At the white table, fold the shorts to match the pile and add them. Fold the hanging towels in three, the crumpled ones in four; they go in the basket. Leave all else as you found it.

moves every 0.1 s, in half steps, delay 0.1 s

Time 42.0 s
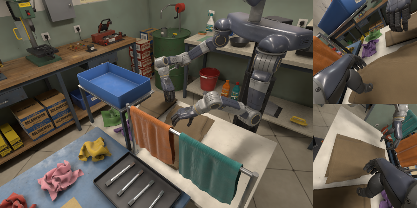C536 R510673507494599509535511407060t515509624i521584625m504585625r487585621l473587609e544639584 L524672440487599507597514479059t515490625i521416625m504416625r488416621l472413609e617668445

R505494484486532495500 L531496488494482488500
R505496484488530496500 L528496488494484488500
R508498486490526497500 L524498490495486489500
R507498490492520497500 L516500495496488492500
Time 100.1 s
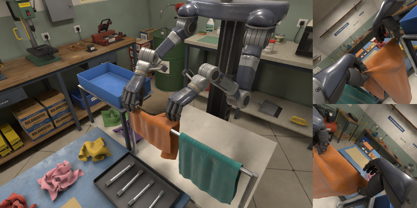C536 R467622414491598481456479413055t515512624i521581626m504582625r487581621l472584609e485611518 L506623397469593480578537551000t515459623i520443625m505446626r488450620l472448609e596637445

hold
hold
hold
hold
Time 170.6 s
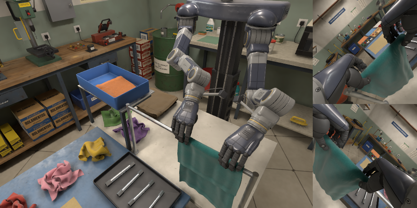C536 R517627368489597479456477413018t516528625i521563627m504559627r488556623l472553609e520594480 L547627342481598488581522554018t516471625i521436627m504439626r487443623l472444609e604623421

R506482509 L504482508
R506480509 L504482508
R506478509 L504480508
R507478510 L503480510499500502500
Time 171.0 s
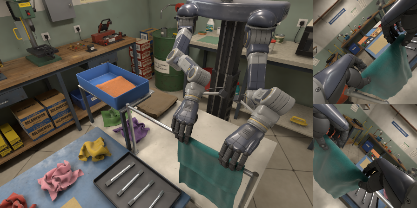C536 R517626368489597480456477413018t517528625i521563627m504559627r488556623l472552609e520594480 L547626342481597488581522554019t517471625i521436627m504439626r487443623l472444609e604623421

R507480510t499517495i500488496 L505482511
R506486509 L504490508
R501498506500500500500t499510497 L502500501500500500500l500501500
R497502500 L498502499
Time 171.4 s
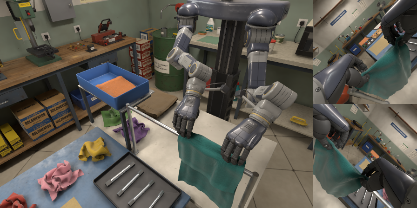C536 R519622369489597478457475413004t517537623i521556625m504555625r488553622l472552609e519593480 L548622343480597487581524553005t516462623i521442625m504443625r487446622l472444609e604622421

R496498502 L500498500m500503499r500501500
R499494504r500499500 L500496503
R499494504 L500494503t500493498
R501492506 L500492503
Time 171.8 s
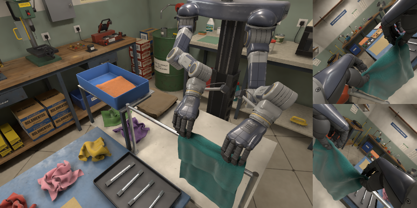C536 R518622369489597478456476413003t516537623i521556625m504555625r488552622l472552609e519593480 L548622343480597487581524554005t516462623i521442625m504443624r487447622l472445609e604622420

R501490506 L502492504499500502500i499506498
R499492504r500499499 L501492506l500501500
Rm500496499
R501496506
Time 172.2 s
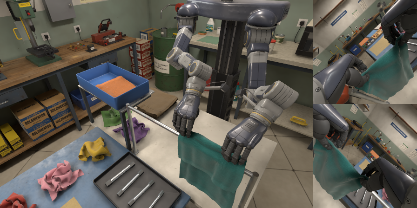C536 R518621369489597478456476413003t516537623i521556625m504554625r488551621l472552609e519593480 L548621343479597487581524553004t516462623i521443625m504443624r487447622l472445609e604622420

Rr500501500 L500496503
Rl500499500 Lt500493498
Ri500494499
Lr500501500
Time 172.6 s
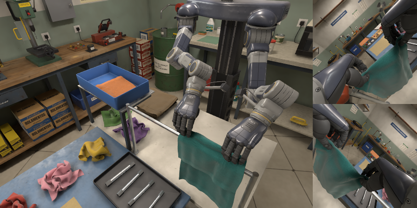C536 R518621369489597478456476413003t516537623i521556625m504554625r488552621l472552609e519593480 L548621343480597487581524553004t516462623i520443625m504443624r487447622l472446609e604621420

hold
Rt500509497i499494498m501496498l500499500
Lm500503500
Ri499494498
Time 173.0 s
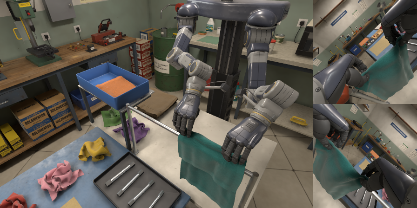C536 R518621369489597478456476413003t516537623i521555625m504553625r488552621l472551609e519593480 L548621343480597487581524553004t516461623i520443625m504443625r487448622l472446609e604621420

R499490504499500502500t501516494i499490496m500494497 L502490504499500502500t501486495i500510497m500505498
R501474506495500504500t502525490i499485494m500492497r500499499 L504474505496500505500t502477490i500515495m500507497l500501500
R501454508489500505500t502525489m500492496e483494503 L505454506494500508500t502477489i499515494m500508496r500501500
R503438512486500505500t502525489 L504438508492500511500t502477489
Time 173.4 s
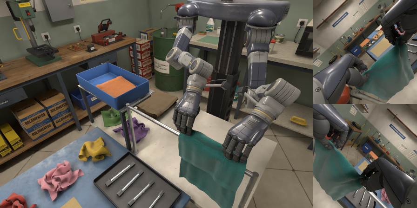C536 R518617369487596476457473414001t516538623i520555625m504553625r488551620l472550609e519593480 L548617343477596485580527553002t516461623i522444625m504444625r487448622l472446609e604621420

R502426514485500507500t502525489i499484494m501491496l500499500 L505424511489500515500t502477489i499515494m501508497r500501500l501501500
R502420514484500508500 L507418510488500516500r500501500
R504416515481500509500t503526489i500483493m501490496 L507414510488500516500t503477490i499516494
R504414515481500509500 L508414513490500517500t502476489r500501500l500501500
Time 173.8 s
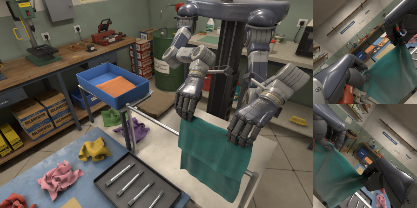C536 R519601371482592464459460418001t515538623i519555626m504553626r488551620l472550609e514592481 L549601344467592478577540550001t517460623i523443625m504445625r487449622l473447609e604619418

R503414517481500509500 L507414515490500517500m500509496
R502414518481500509500t502526488i498482493m502489495e484480501 L505414516488500516500i499517493r500501500l500501500e503480482
R502416521483500510500e484480501 L504416518488500516500
R501422523484502508500e487480501 L504420518491500516500
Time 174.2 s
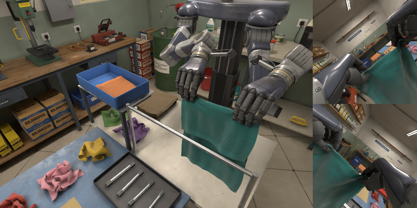C536 R520582373476584452462446425000t516539624i518555626m504552626r488551620l472549609e511589482 L550582346455584470571553546001t516460623i521443626m503445625r487450622l473448609e604616415

R493424527484502508500t503527488 L498424523491500516500t502476489
R485426534484500508500 L491426530489500515500
R476430544485500507500 L479426539491500513500
R467430553485500507500 L469430549491500513500
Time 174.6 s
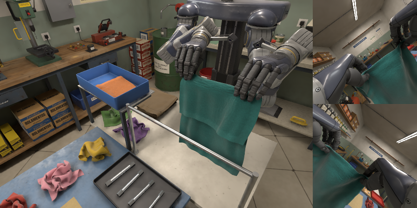C536 R518565378471576442466436432000t516539624i517555626m505552627r488551620l472549609e507586483 L548565351446576465564564542001t516460623i522443626m503445625r487451622l473449609e602612412

R459434557488500506500i503481492 L463434555492500511500
R455440559488500506500 L458440558492500511500
R453448558489500505500e458498527 L456448557493500510500
R453456555493500503500e460498528 L456456554497500508500
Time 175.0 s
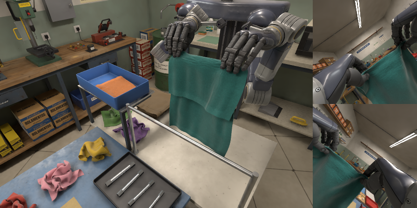C536 R509551390468569435469428438000t516539624i517555626m505553627r488551620l472549609e499586487 L540552363440569460558572538000t516459623i522443626m503445625r487451622l473449609e597608412

R453460555495500504500e462496529 L454460553498500506500
R449462557495500504500e462500532 L450462555496500505500
R445466559495500504500e463502535 L446466557496500505500
R443468562494500501500e463504537 L444468561496500505500
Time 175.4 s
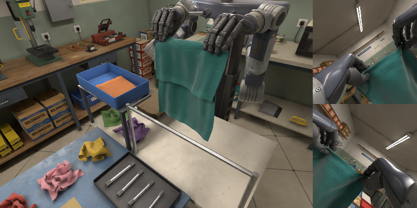C536 R499543401466565432471424441000t516539624i517555626m505553627r488551620l472549609e491585494 L529543374437566459555575536000t516459623i522443626m503445625r487451622l473449609e590605412

R440470563494502501500e463504540 L443468562496498505500
R440472563496502502500 L440470563498498503500
R439474564 L438474561498500503500
R437478563497500500500 L438480561
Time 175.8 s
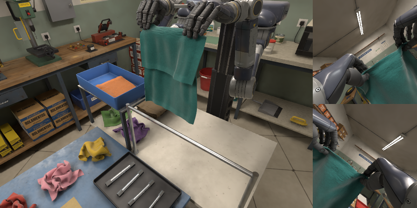C536 R486537414465563430472422444000t516539624i517555626m505553627r488551620l472549609e483586502 L516536387435563457552578535000t516459623i522443626m503445625r487451622l473449609e581600413

R437482560 L438484561499500502500
R437486560499500502500e471508550 L439486560
R438490561 L439490560
R438492561 L439492560
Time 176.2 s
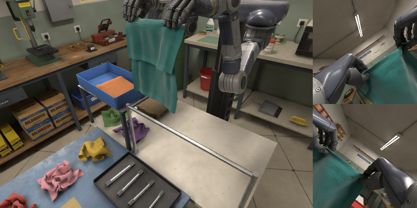C536 R472533427464561430473421445000t516539624i517556626m505553627r488551620l472549609e476588512 L503533400434562457552579534000t516459623i522443626m503445625r487451622l473449609e571596418

R438494559 L439494557
R436494557 L439496557
R436496557 L439496557
R438496559e487506545 L438498559
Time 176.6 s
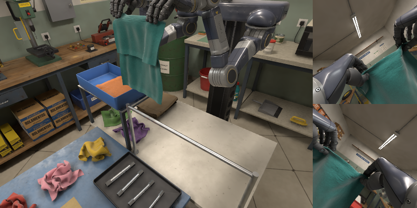C536 R458532440464561430473421445000t516539624i517556626m505553627r488551620l472549609e472590522 L489532412434562457552579534000t516459623i522443626m503445625r487451622l473449609e563592424

R438496559e489506546 L438498559
R436498557e491506543 L439498557
R436498557 L439498557
R437498556 L439498557
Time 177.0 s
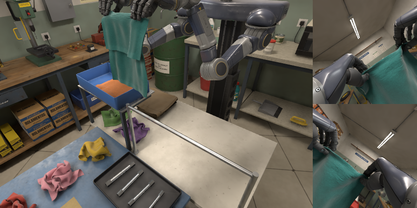C536 R444531452464561430473421445000t516539624i517556626m505553627r488551620l472549609e470592532 L475531425434562457552579534000t516459623i522443626m503445625r487451622l473449609e555588431

R439498557 L440500555
R439500557 L440504555e475478534
R439504557 L440506555
R438506554 L440506555
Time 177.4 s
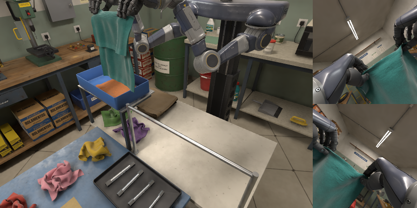C536 R430532465464561429473421445000t516539624i517556626m505553627r488551620l472549609e469592540 L461531437434562457552578534000t516459623i522443626m503445625r487451622l473449609e548583440

R441506554 L443508555
R445506552 L448510551
R455506542 L457510543
R467506533 L468506531
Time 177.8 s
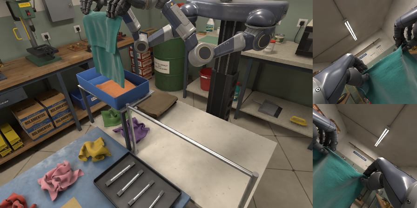C536 R417533476465561429472421445000t516539624i517556626m505553627r488551620l472549609e468592545 L448533449434562457552578534000t516459623i522443626m503445625r487451622l473449609e543579449

R480502520 L482504519
R494500508 L495502506
L503502500
hold
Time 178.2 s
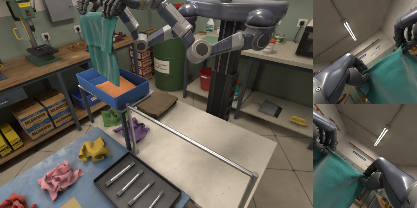C536 R413534480464561429473421445000t516539624i517556626m505553627r488551620l472549609e468592547 L444534453434562457552579534000t516459623i522443626m503445625r487451622l473449609e542576454

hold
hold
hold
hold
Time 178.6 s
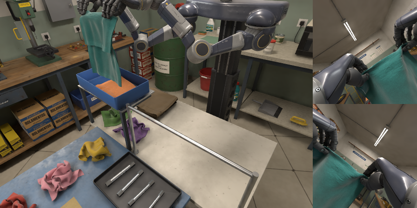C536 R413534480464561429473421445000t516539624i517556626m505553627r488551620l472549609e468592547 L444534453434562457552579534000t516459623i522443626m503445625r487451622l473449609e542576454

R504498498
hold
hold
hold
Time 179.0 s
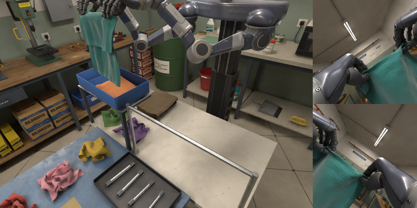C536 R413534480464561429473421445000t516539624i517556626m505553627r488551620l472549609e468592547 L444534453434562457552579534000t516459623i522443626m503445625r487451622l473449609e542576454

hold
hold
hold
hold
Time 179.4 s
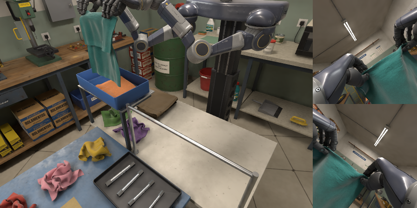C536 R413534480464561429473421445000t516539624i517556626m505553627r488551620l472549609e468592547 L444534453434562457552579534000t516459623i522443626m503445625r487451622l473449609e542576454

hold
hold
hold
hold
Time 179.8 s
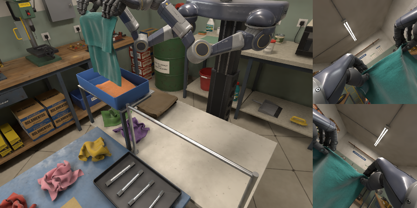C536 R413534480464561429473421445000t516539624i517556626m505553627r488551620l472549609e468592547 L444534453434562457552579534000t516459623i522443626m503445625r487451622l473449609e542576454

hold
hold
hold
hold
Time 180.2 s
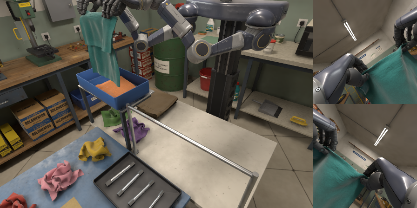C536 R413534480464561429473421445000t516539624i517556626m505553627r488551620l472549609e468592547 L444534453434562457552579534000t516459623i522443626m503445625r487451622l473449609e542576454

hold
R501506496501500498500 L502510494
R499516492 L498520489
R495528486503500500500 L495530486501498498500
R493536485504500498500 L493536485502498497500
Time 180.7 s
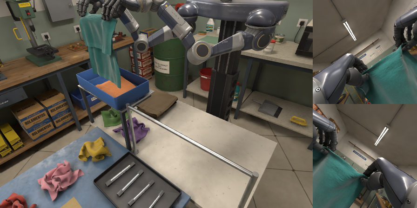C536 R412537479465562430472421445000t516539624i517555626m505553627r488551620l472549609e468593546 L443536452434562457552579534000t516459623i522443626m503445625r487451622l473449609e542578454

R494542488504500498500e508520503 L495544486502500494500
R497546490504500498500 L498548489502500494500
R499548494507500497500 L500550493504500495500
R501548496507500497500 L502552494504500495500
